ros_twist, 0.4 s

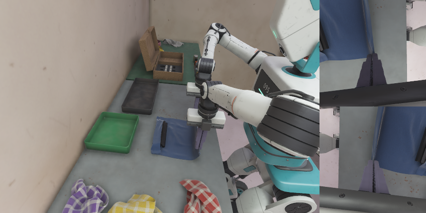R 366 -96 75, 0 0 -100, 100 1 0, 3. L 365 107 76, 0 0 -100, -100 -1 0, 3. Base. Camera 484 626 624, 7 -81 -58, -99 -12 4

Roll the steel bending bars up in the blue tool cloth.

right_twist: {linear: {x: 0.102, y: 0.001, z: 0.092}, angular: {x: 0.00, y: -0.03, z: 0.00}}
right_gripper: {position: 0.005}
left_twist: {linear: {x: 0.094, y: 0.003, z: 0.092}, angular: {x: 0.01, y: -0.04, z: 0.00}}
left_gripper: {position: 0.005}
cmd_vel: {linear: {x: 0.000, y: 0.000}, angular: {z: 0.000}}
